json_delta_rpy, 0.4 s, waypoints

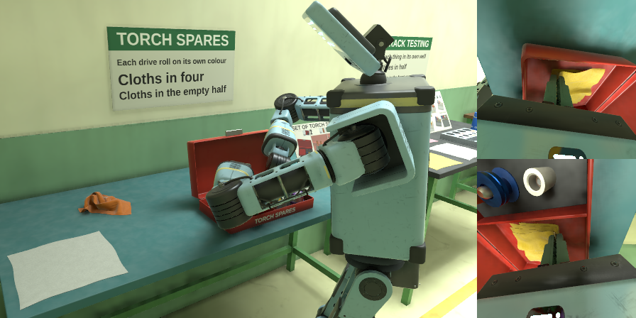R 356 -67 33, 36 -2 -93, -79 52 -31, 3. L 409 10 33, 17 -31 -94, 79 -52 31, 4. Base. Camera -25 1138 665, 33 -88 -32, -93 -36 4

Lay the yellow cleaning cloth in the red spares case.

{"right": {"position": {"x": -0.1, "y": 0.3, "z": -0.1}, "grip": 0.17}, "left": {"position": {"x": 0.3, "y": -0.3, "z": -0.2}, "rotation": {"roll": 0.1, "pitch": -0.2, "yaw": -0.3}, "grip": 0.17}}
